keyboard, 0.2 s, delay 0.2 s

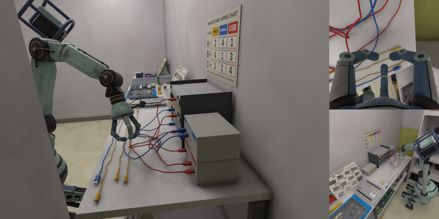R -151 337 690, 27 88 -39, -60 -16 -78, 27, tips 0 -21 133, 18 11 133, -18 11 132. Base. Camera 448, -2 31 95, 100 6 0

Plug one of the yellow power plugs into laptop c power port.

> a15 f21 s21 k2 e8 x1
